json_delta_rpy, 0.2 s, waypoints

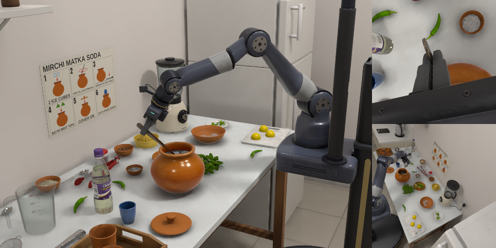R 585 439 237, 48 15 -86, 29 -96 0, 2. Base. Camera -329 1737 817, 46 -82 -33, -87 -48 -3

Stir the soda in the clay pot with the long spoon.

{"arm": {"position": {"x": -8.0, "y": -27.5, "z": 30.8}, "rotation": {"roll": 2.8, "pitch": -10.1, "yaw": -7.3}, "grip": 0.00}, "base": {"forward": 0.0, "left": 0.1, "turn_left": 0.0}}
